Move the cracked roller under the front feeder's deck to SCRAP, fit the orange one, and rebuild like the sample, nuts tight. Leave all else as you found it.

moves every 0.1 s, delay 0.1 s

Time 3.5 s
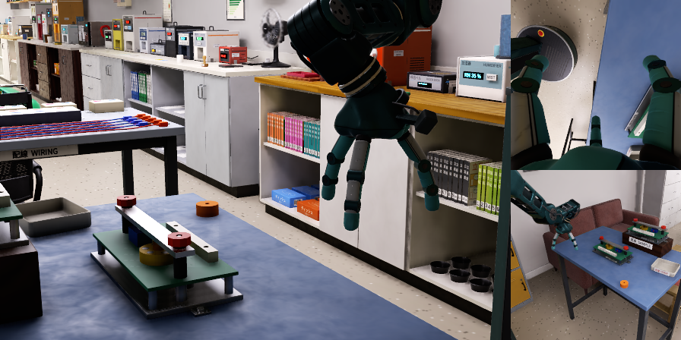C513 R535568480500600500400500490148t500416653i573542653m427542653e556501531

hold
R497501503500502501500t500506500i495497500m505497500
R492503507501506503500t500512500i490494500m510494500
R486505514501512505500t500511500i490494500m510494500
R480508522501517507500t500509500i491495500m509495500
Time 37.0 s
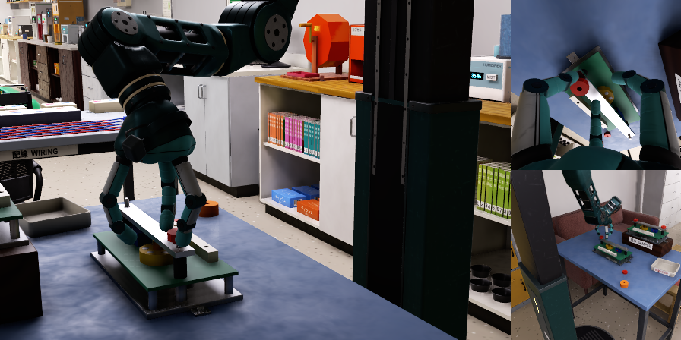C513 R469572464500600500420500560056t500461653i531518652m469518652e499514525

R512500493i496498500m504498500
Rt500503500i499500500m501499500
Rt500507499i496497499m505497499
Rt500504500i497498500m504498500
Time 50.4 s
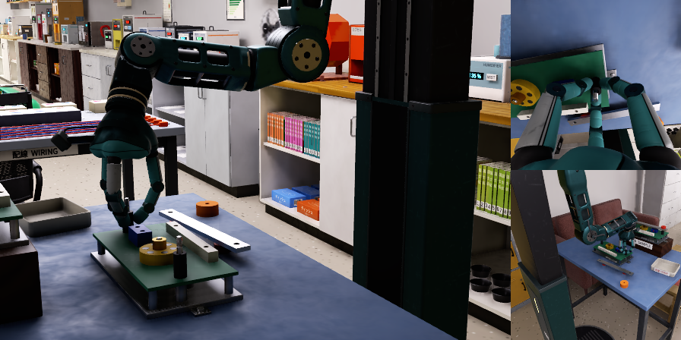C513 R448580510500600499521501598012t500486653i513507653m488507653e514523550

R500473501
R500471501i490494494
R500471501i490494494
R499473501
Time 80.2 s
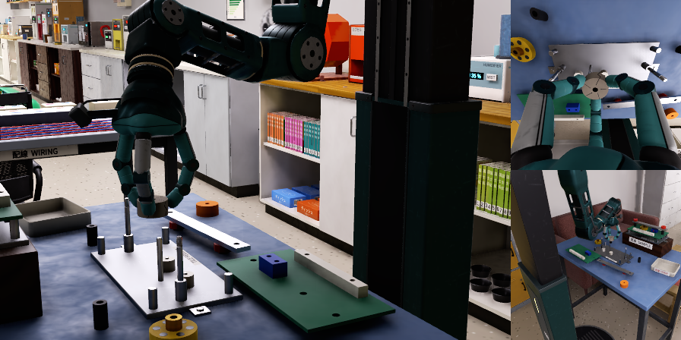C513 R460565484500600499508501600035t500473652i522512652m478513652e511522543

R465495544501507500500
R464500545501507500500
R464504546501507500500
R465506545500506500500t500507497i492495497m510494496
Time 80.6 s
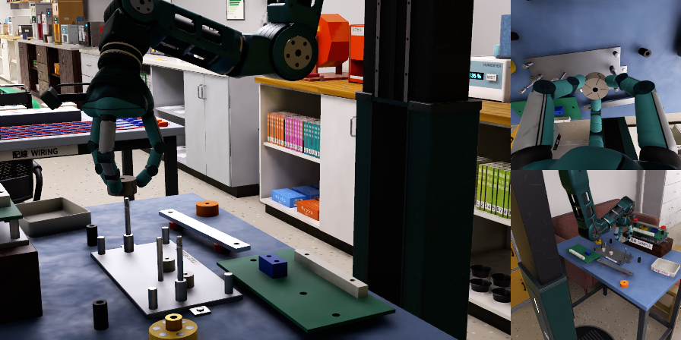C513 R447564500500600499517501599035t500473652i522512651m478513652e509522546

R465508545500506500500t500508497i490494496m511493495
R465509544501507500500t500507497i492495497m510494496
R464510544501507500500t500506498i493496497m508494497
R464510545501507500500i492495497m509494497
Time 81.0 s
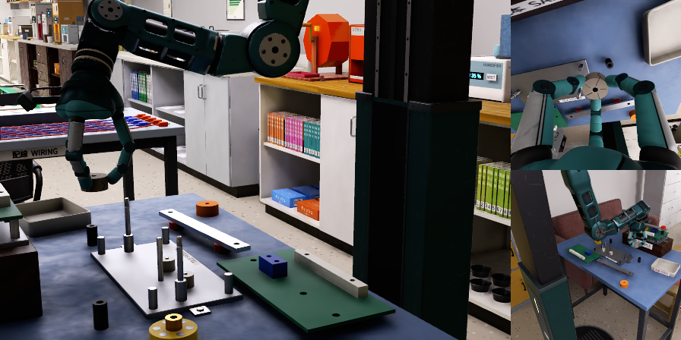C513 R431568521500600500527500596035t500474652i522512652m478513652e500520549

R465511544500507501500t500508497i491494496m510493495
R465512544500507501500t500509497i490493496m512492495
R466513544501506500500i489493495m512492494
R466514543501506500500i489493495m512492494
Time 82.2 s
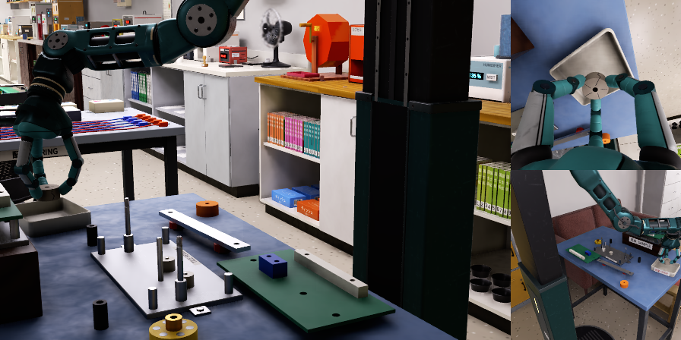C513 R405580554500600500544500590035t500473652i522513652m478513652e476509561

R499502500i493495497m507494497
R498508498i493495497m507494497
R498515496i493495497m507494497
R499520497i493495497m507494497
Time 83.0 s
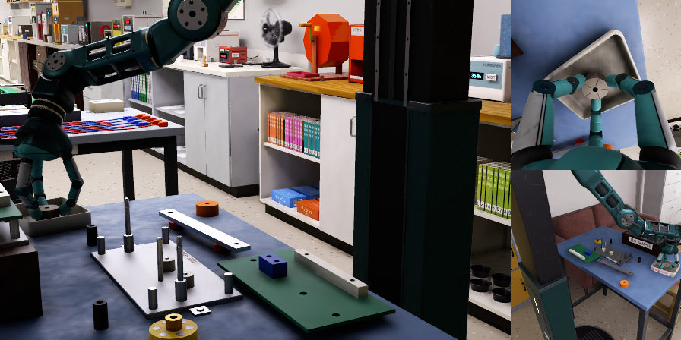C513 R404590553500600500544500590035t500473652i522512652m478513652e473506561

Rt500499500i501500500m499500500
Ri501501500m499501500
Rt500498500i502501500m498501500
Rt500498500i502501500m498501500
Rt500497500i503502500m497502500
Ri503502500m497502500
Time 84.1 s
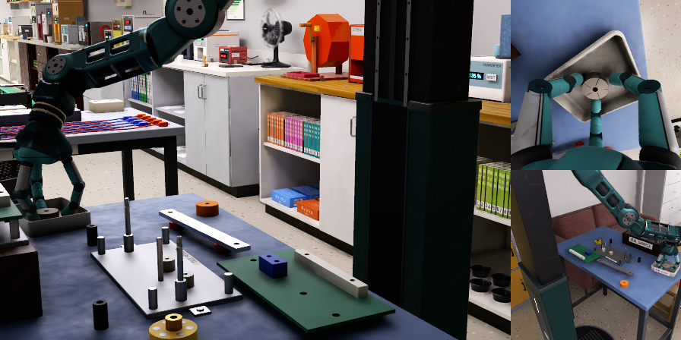C513 R404591553499600500544500590047t500468652i528516652m473516652e471505561

R501476500
R509468502
R520469504t500496500i503502500m497502500
R535475507
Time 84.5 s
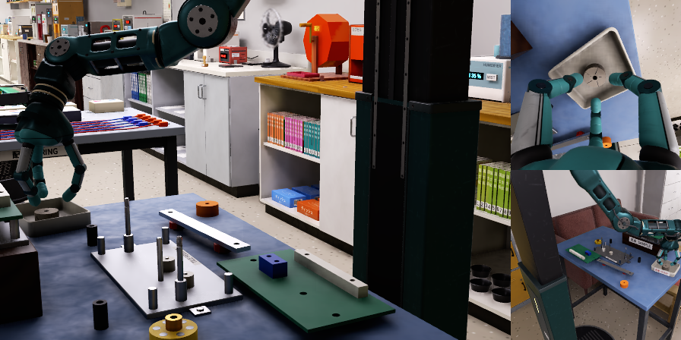C513 R407580554499600500544500590048t500467652i528516652m472516652e480511560

R547484510
R555492512
R556497512
R556502511
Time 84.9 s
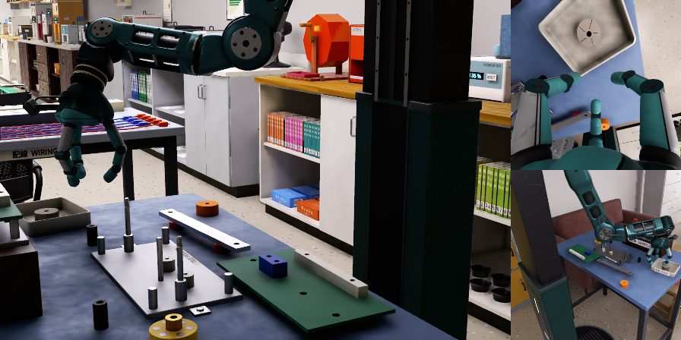C513 R425575557499600500544501590054t500464652i531518652m470518652e495518559

R555505511
R555507511
R555508511
R555510511
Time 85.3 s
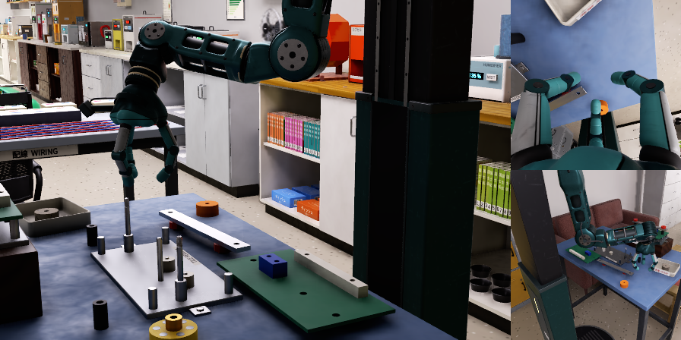C513 R448577562499600500544501590054t500464652i531518652m470518652e516523556

R554511511
R549512511
R542512509
R527512506
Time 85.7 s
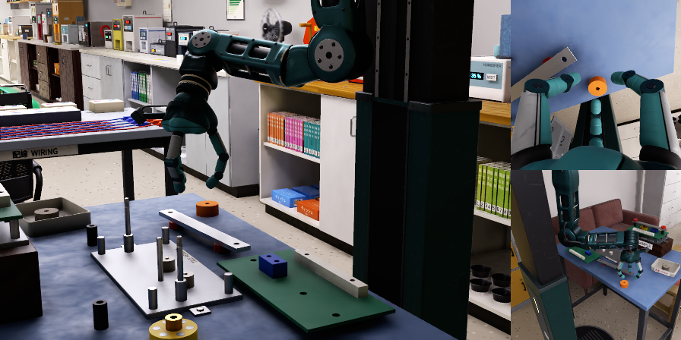C513 R471582567499600500544501590054t500464652i531518652m469518652e534523547

R513511503
R503507501
hold
R500500500
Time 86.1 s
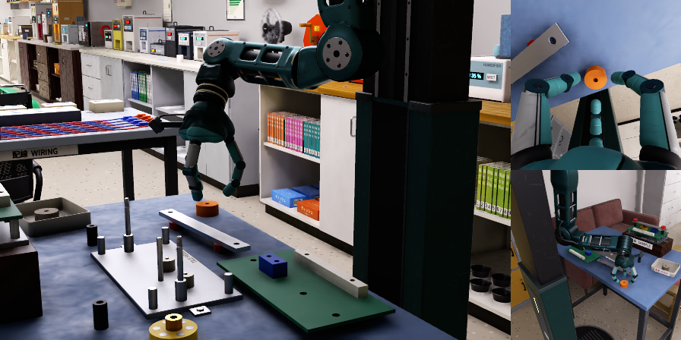C513 R474585568499600500544500590054t500464652i531518652m469518652e536522545

hold
R500501500
R499508500
R498516500t500502500i498499500m502499500
R498518500t500508500i493496500m507496500
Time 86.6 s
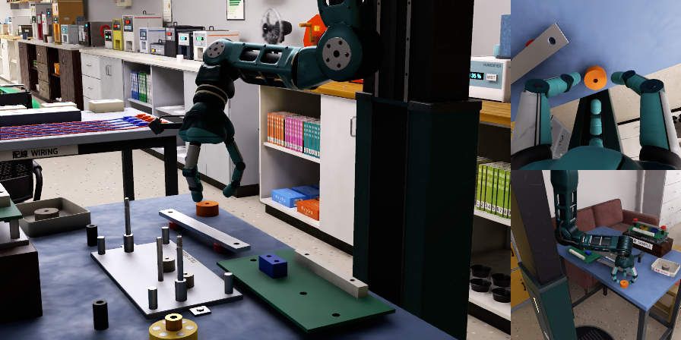C513 R474587568500600500544500590054t500464652i531518652m469518652e535522545

R499514500500499499500t500511500i490494500m510494500
R499508500t500511500i491495500m509495500
R500503500500500500500t500503499i496498499m505497498
Rt500504498i494496497m509495496
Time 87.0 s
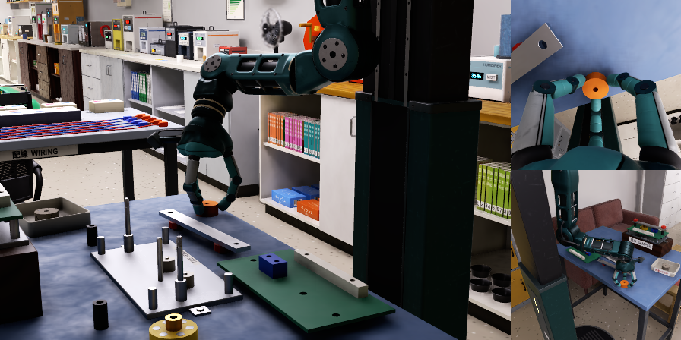C513 R474592568501600500543500590036t500474652i523513652m476514653e534522546

Rt500508496i489494494m514492493
Rt500507497i491495496m510494495
Rt500505498i494497498m508495497
R500498499
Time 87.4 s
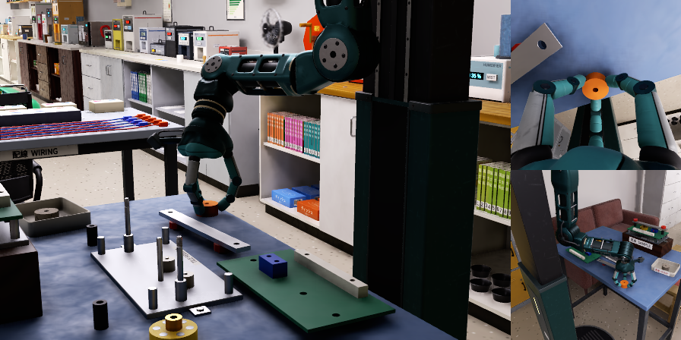C513 R474592568500600500544500590034t500474652i522513651m478513652e534522546

R500490496500499500500m507495497
R499481490500498500500
R497476476500496500500
R495476461500494500500
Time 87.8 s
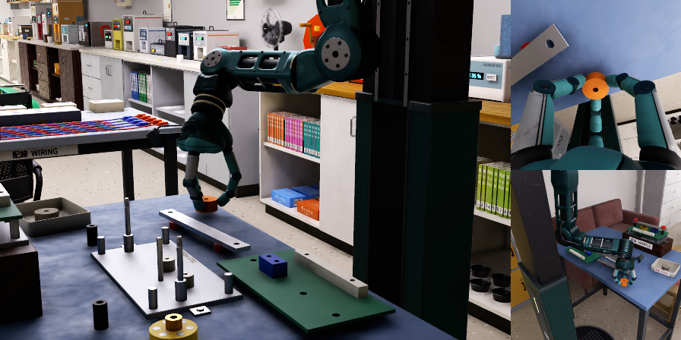C513 R473587565500600500542500591035t500474652i522513652m477513652e537522546

R495480451500493500500
R495483448499493500500t500506498i493495497m509494497
R495486447499493500500t500507498i491495496m510493496
R494488446499493500500t500508497i490494495m512493495
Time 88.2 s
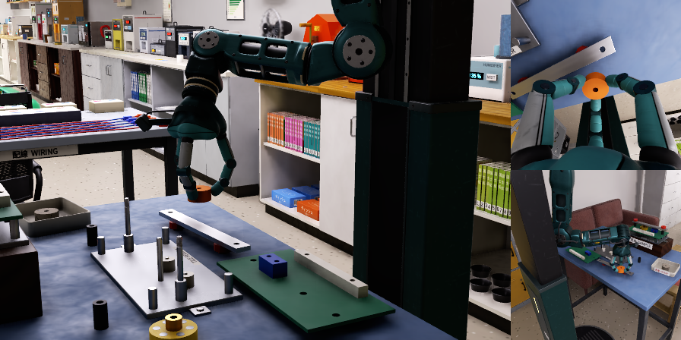C513 R472580548500600501534499594035t500474652i522513652m477513652e542521550

R493490445499493500500
R493490445499493501500
R493491445499493501500i491494496
R494492445499493500500
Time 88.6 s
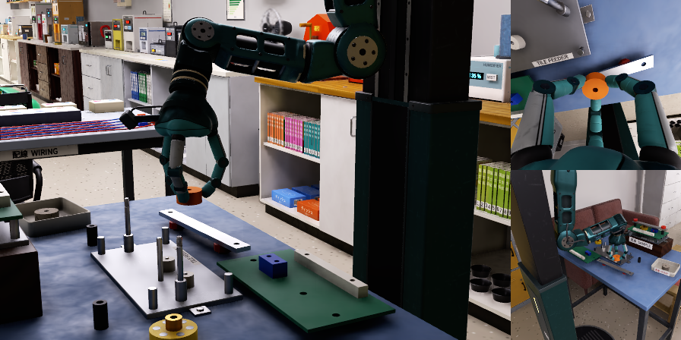C513 R469575523500600501523499597034t500474652i521512651m478513652e535523557

R494493444499493500500
R493494444499493500500
R493495444499493500500
R493496445499494500500
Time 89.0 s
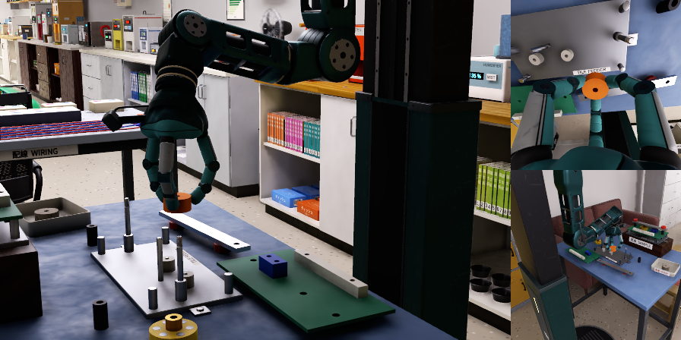C513 R467572500500600500513500599034t500474652i522512651m478513652e522523552

R495498450499494500500i491494496m511492495
R495499457499495500500i491494496m511492495
R497502472500496500500i491494496m511492495
R499505486i491494496m511492495
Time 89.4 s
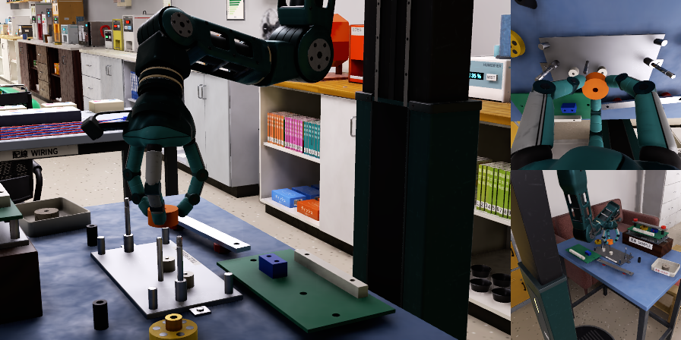C513 R465571481500600500505500600034t500474652i521512651m478513652e513522543

R500505496t500507497i493495497m509493496
Rt500505498i495496498m507494497
R500500501499500500500i495496498m507494497
Ri495496498m507494497
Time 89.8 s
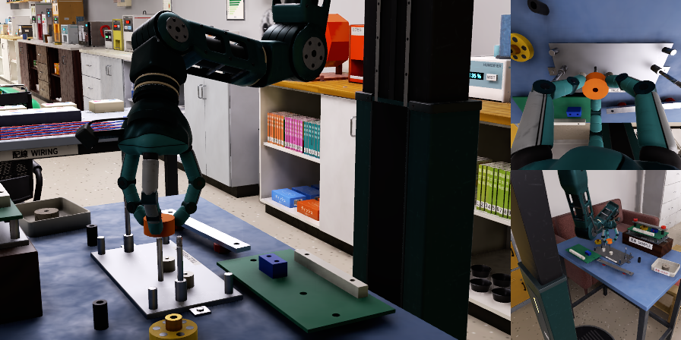C513 R465573479500600500504500600035t500474651i522513651m478513652e512522542

Ri495496498m507494497
Ri495496498m507494497
R499503500i495496498m506494497
R498506500i495496498m506494497
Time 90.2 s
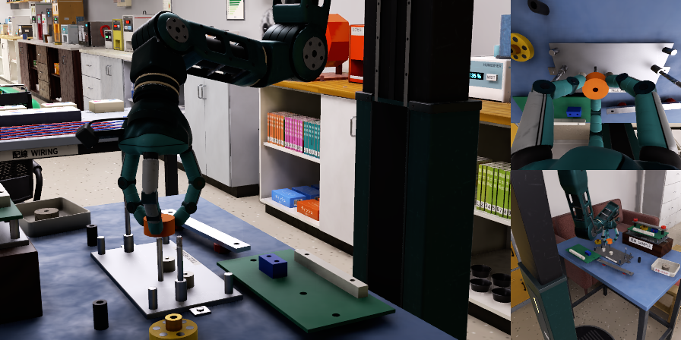C513 R465573479500600500504500600035t500474651i522513651m478513652e512522543

R498507500i495496498m506494497
R499506500i495496498m507493497
R500506500i495496498m506493497
R500506500t500506498i494495497m507493496
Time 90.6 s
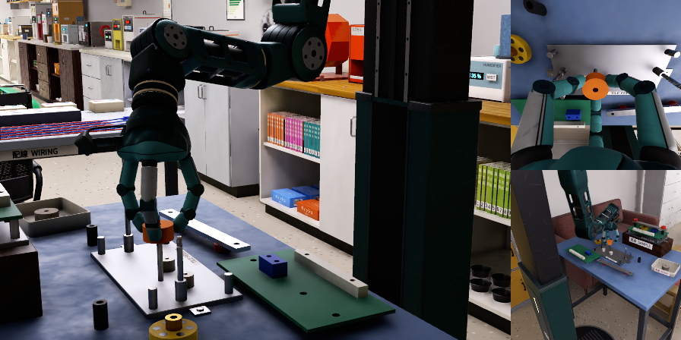C513 R464576479500600500504500600035t500474651i522513651m478513652e512522543

Rt500505498i495496498m506493497
Ri495496498m506493497
Ri495496498m506493497
Rt500506498i495495498m507493497
R499502500t500508498i492494497m509492496
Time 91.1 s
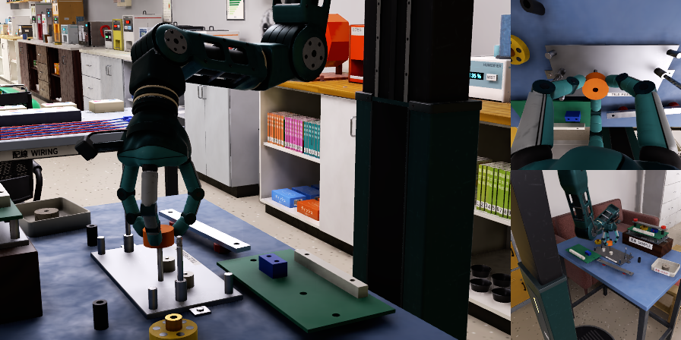C513 R464577479500600500504500600035t500474651i522513651m478513652e512522543

R499510500t500509497i491493496m510491495
R500519500t500507498i493494497m508492496
R500525500t500505498i496496498m506493497
R500526500i496496498m506493497
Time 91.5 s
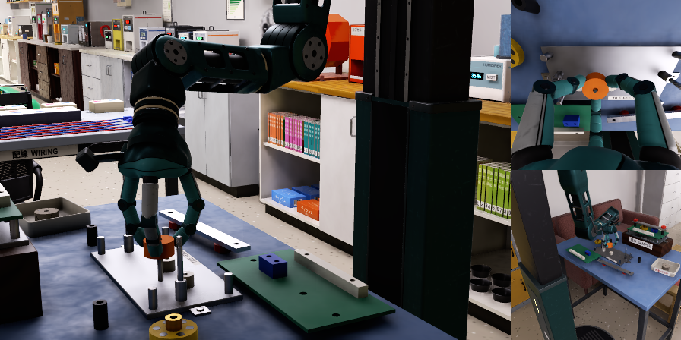C513 R464583479500600500504500600035t500474652i522513651m478513652e512522542

R499521500i496496498m506493497
R500515500t500504499i497497499m505495498
R500508500t500501499i499499499m502498499
Rt500499500i501500500m499500500
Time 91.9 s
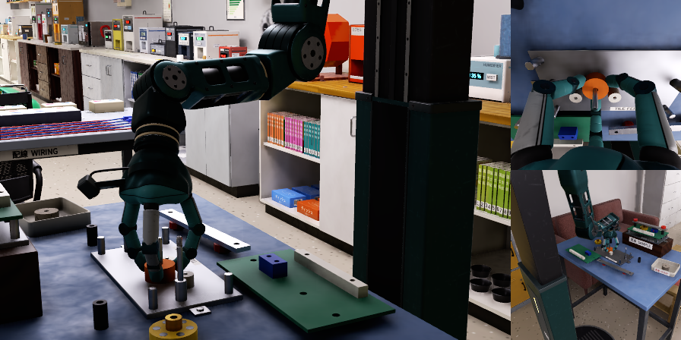C513 R464590479500600500504500600035t500473652i522513652m477513652e512522542

Rt500499500i501501500
Rt500498500i502501500m498501500
Rt500497500i502501500m498501500
Rt500494500i505503500m495503500
Ri506503500m495503500
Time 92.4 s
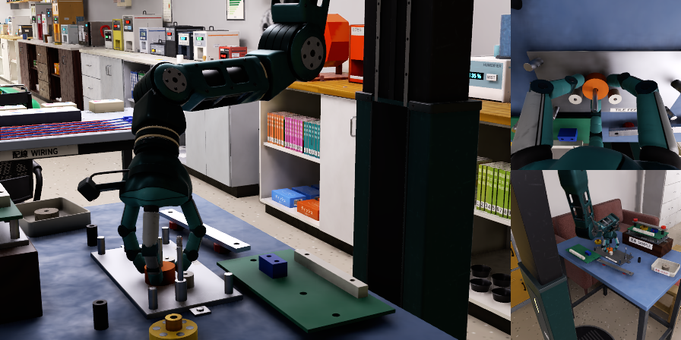C513 R464590479500600500504500600043t500469652i525515652m474515652e512522542

Rt500496501i505503501
hold
Rm499501501
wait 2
R500493500
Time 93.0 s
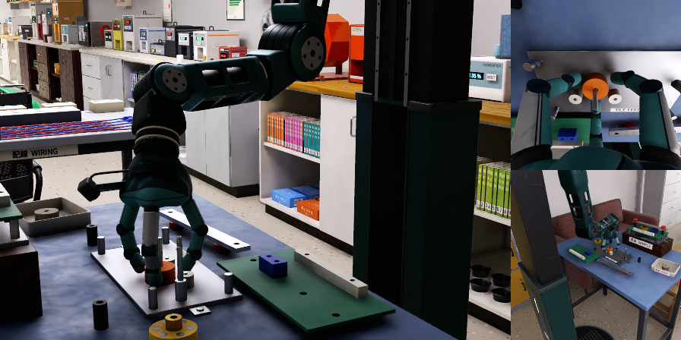C513 R464590479500600500504500600053t500465653i530517653m470518653e512522542

R500487500
R500480500
R500477500
R499474500
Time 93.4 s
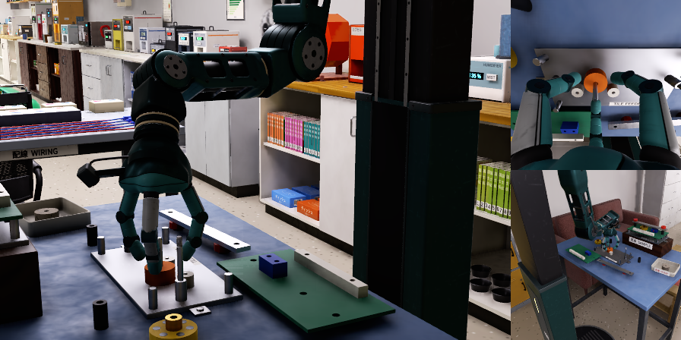C513 R464583479500600500504500600053t500465653i530517653m470518653e512522543

R500474500500499500500t500498500i502501500m498501500
R503473499500497500500t500492500i507504500m493504500
R507472497500495500500t500487500i512507500m489507500
R513475494500494500500t500484500i515508500m486508500
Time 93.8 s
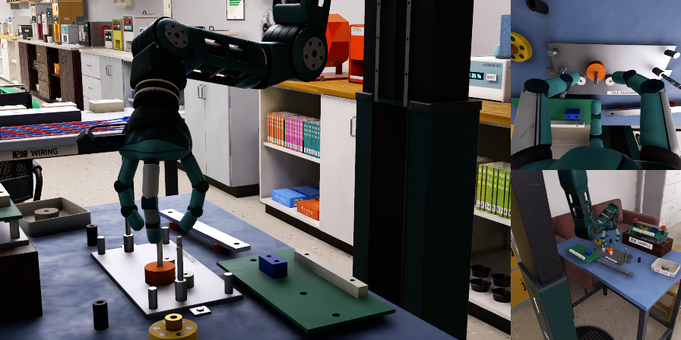C513 R465573479500600499502501600062t500460653i534520653m466520653e512522543

R520480492501493500500t500483500i516509500m484509500
R526488490501492500500t500482500i516509500m484509500
R531493488500492500500t500482500i516509500m484509500
R533498487500492499500t500483499i516509499m484509499
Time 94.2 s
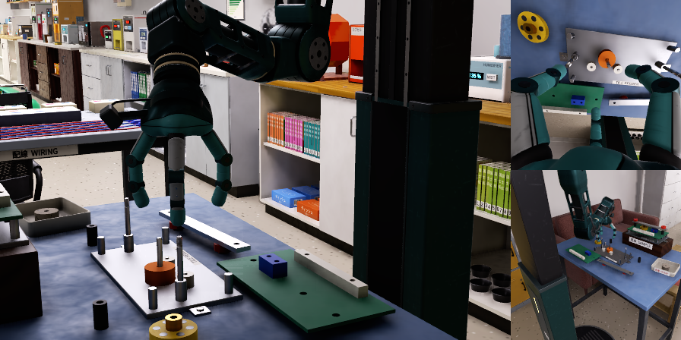C513 R474566475499600500491500600105t500439653i553530653m448530653e514522542

R533501487500492499500t500482499i516509499m484509499
R532505487500492499500t500484499i516509498m484509498
R532507487500492500500t500485497i514508496m486508496
R532508487500492500500t500490496m491505496
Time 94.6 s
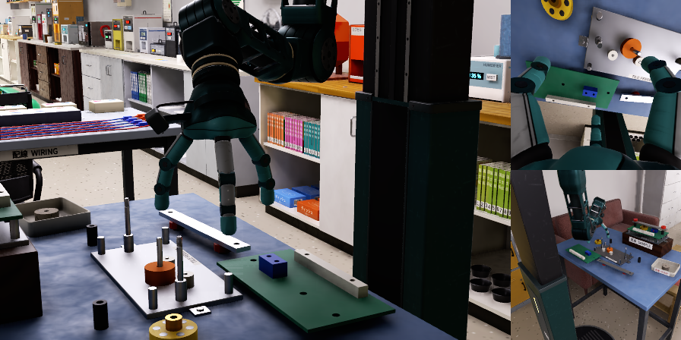C513 R487567470500600500480500598148t500416652i573542652m427542652e517522542

R532509487499492500500t500493497
R532511487499492499500
R532512487500492499500t500500499
R531513487500492499500t500501500
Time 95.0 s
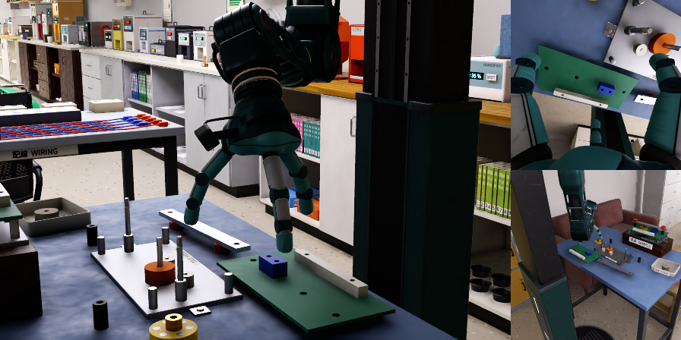C513 R502572464500600500468500595148t500408648i579545649m421546649e519523542

R530513488499492500500t500501500
R528514489499493500500
R525513490500493500500
R519512492500494499500
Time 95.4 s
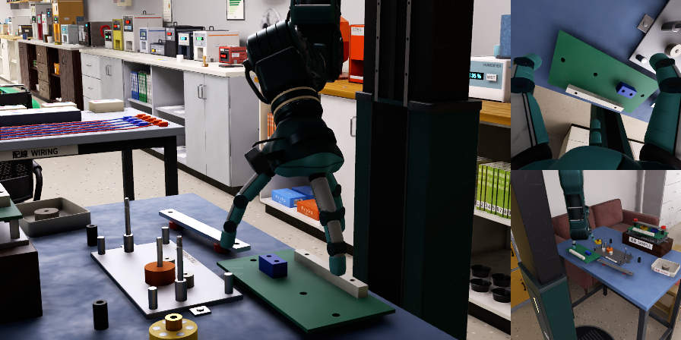C513 R512577460499600500459500591148t500408648i579545649m421546649e520522541

R513510495500496499500
R507509497
R503506499
R500504500
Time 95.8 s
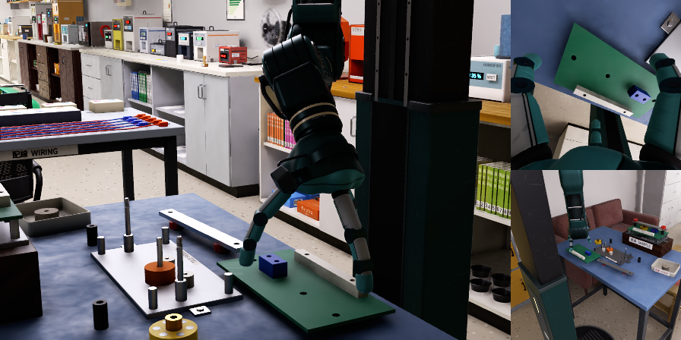C513 R517581458500600500455500589148t500408648i579545649m421546649e521522538

hold
hold
hold
R500507500
R500515500
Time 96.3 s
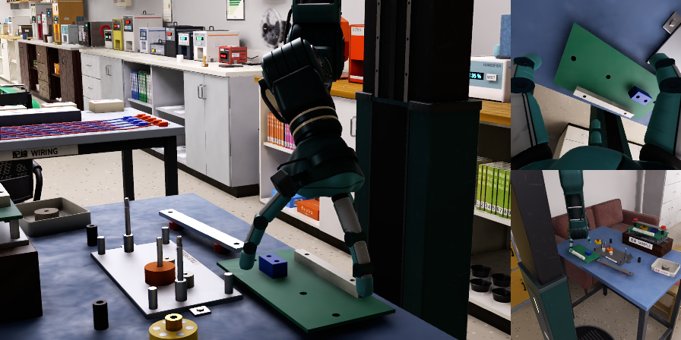C513 R517581458500600500455500589148t500408648i579545649m421546649e521522538

R500520500
R500520500t500503502i498499502m502499502
R500518500t500508504i493496504m507496504
R500515501t500512504i489494504m511494504
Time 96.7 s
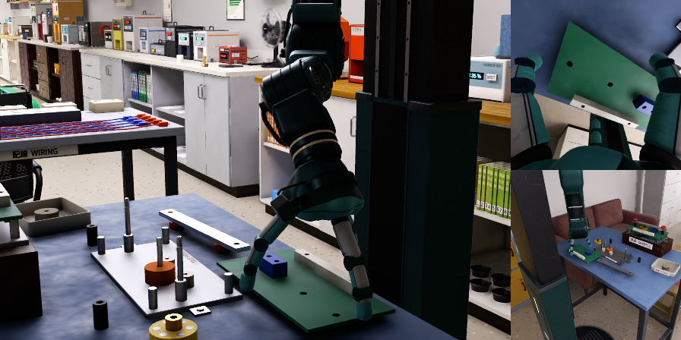C513 R517590458500600500455500589148t500412650i577544650m423545650e521522537

R500509500t500510502i488493502m511493502
Rt500506501i491495501m509495501
Ri501500500m509495500
Rt500495499i494497502m506497502
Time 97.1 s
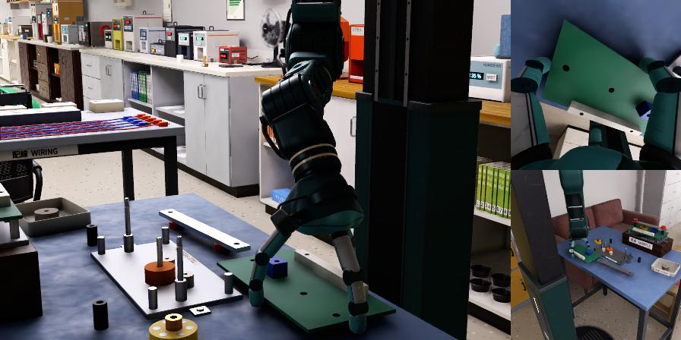C513 R517593458500600500455500589140t500421652i568539652m432539652e521522537

Rt500504502i481489504m516491504
Rt500514504i469482504m528484504
Rt500518504i467481503m532482503
Ri467481502
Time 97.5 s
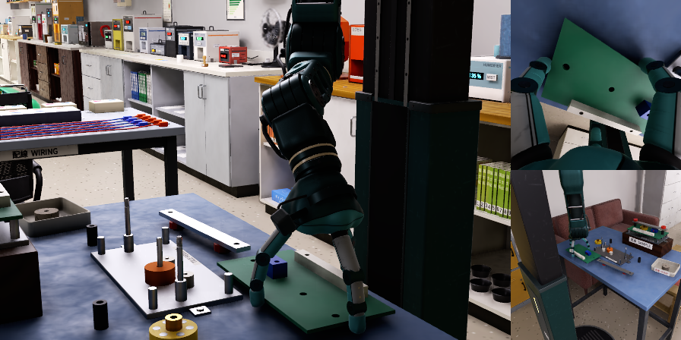C513 R517592458500600500455500589137t500423654i567539653m435538653e521522537

Rm532482502
Ri466481502
R500498501t500513502
R500490501i467482502
R499479500
R494468502500499501500i466482503m532482502
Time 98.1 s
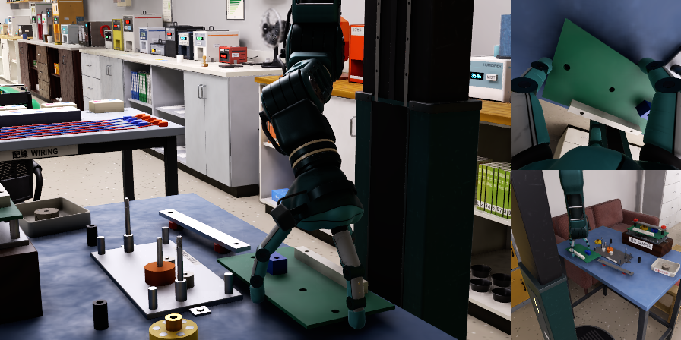C513 R517589458500600500455500589137t500423654i567539653m435538653e521522538

R487462505
R475462509i466482502m533483502
R464466513i466482502m533483502
R457471516i466482502m533483502
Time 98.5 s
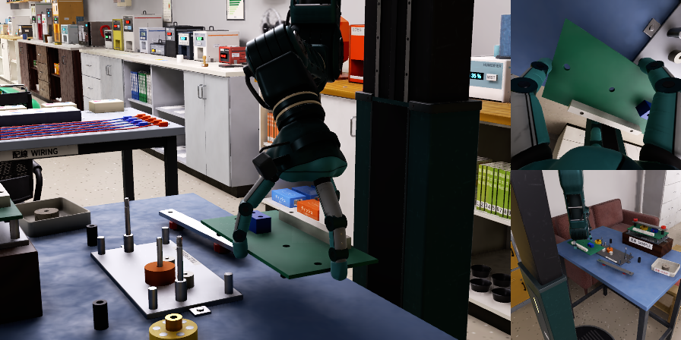C513 R508574461500600499454501589137t500423653i567539653m435538653e519522540

R454475517i466482503m533483502
R452479517i466483503m533483502
R451483518t500513503i466483503m533483502
R451488518i466483502m533483502
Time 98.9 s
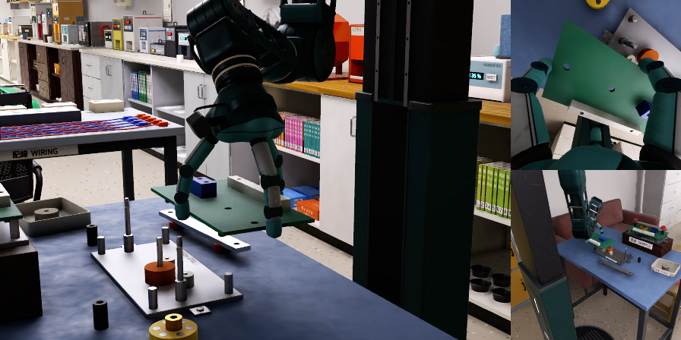C513 R491566467500600499454501589137t500423654i567539653m435538653e516522540

R452494518i465483502m533483502
R458503515501499500500i466483502m533484502
R468512512i466483502m533484502
R482515507i466484502m533484502
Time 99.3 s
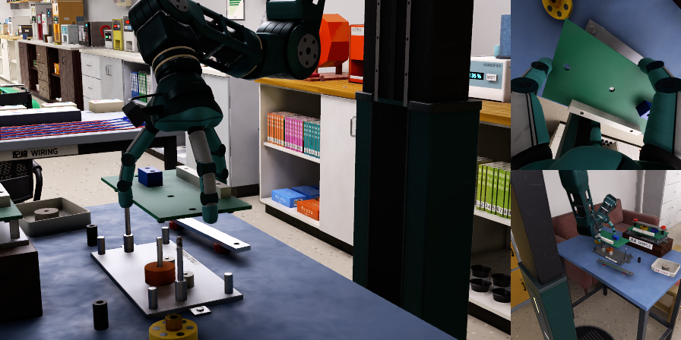C513 R473565474500600499453501588137t500423654i567539653m435538653e509521538

R494513503i465484502m533484502
R499507500i465484502m534484502
R501503500i465484502m534484502
Ri465484502m534484502
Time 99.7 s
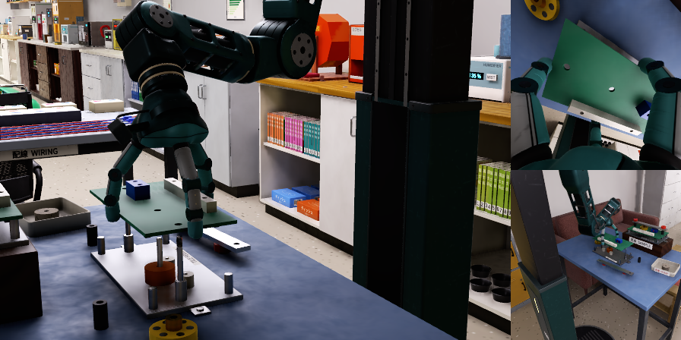C513 R470570475500600500453500588137t500423654i567539653m435538653e507520537

Ri465484502m534484502
Ri465484502m534485502
R500503500i465484502m534485502
R500508499501501501500i465484502m534485502
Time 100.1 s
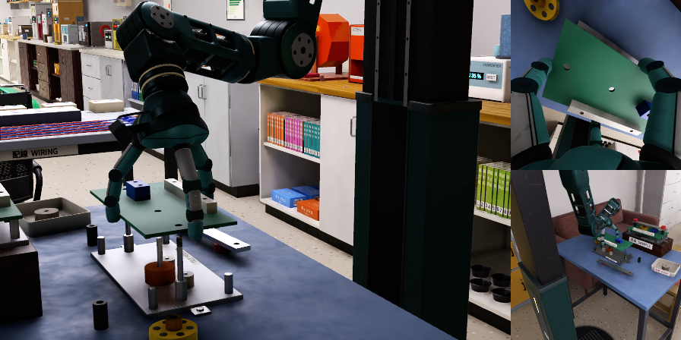C513 R470570475500600500453500588137t500423654i567539653m435538653e508520537

R500509499i465485502m534485502
R500507500i465485502m534485502
R500506500500500500500i464485502m534485502
R500505500i464485502m534485502
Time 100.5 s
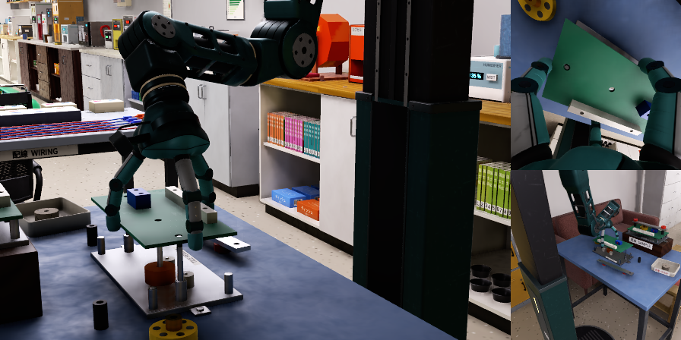C513 R470573475499600500454499589137t500423654i567539653m435538653e508520537

R500503500i464485502m534485502
Ri464485502m534485502
Ri464485502m534486502
Ri464485502m534486502
R500500500i464485502m535486502
R500506501i464486502m535486502
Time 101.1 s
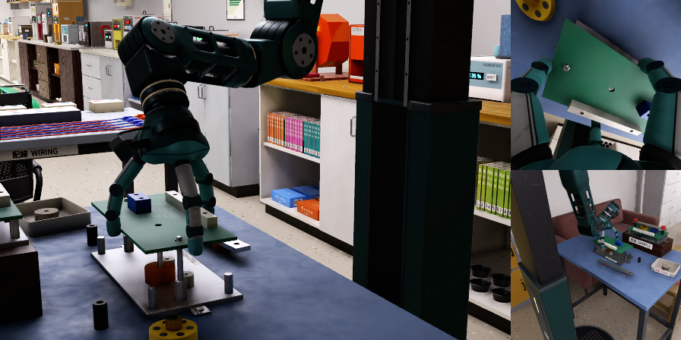C513 R470575475500600500454500589137t500423654i567539653m434538653e508520538

R500512501t500512502i464486502m534486502
R500513500i463486502m534486502
R500512500i463486502m535486502
R500514500i463486502m535486502
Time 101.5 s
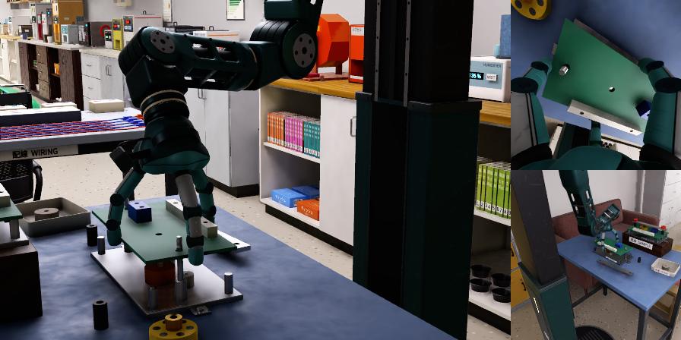C513 R470579475500600500454500589137t500422654i567539653m434538653e508520538

R500517500i463486502m534486502
R500516500i463486502m534486502
R500513500t500508502i473488503m526489503
Rt500503501i491496502m509497502
